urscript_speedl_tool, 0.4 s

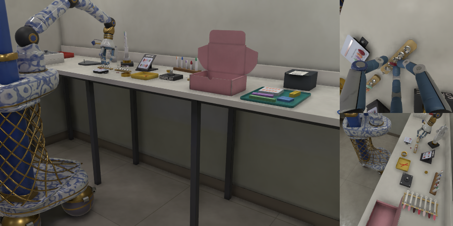R -413 314 2074, -12 96 -24, 43 27 86, 16, tips 0 -30 147, 8 6 147, -7 4 147. Base. Camera 1153, 0 30 95, 100 1 0

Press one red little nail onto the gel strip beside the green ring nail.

speedl(in_tool([0.000, 0.000, -0.001, 0.00, 0.00, 0.00]), a=5)
rq_move(231)
set_thumb([0.000, 0.006, 0.000])
set_index([-0.002, -0.005, -0.002])
set_middle([0.000, 0.000, 0.000])
set_base([0.000, 0.000, 0.000])
